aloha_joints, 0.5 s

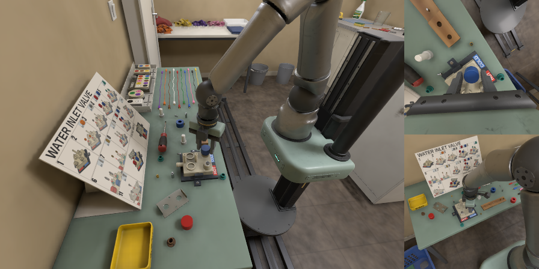R joints -28 19 -17 126 9 36 127, 428 92 887, 0 0 -100, -85 53 0, 41. Torso joints 480. Base. Camera 515 555 1379, -11 -73 -67, -99 13 3
[-0.490, 0.331, -0.292, 2.192, 0.161, 0.634, 2.218, 0.37, 0.480, 0.000, 0.000, 0.000]

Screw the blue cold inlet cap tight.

[-0.281, 0.321, -0.056, 2.191, 0.034, 0.630, 1.238, 0.37, 0.480, 0.000, 0.000, 0.000]
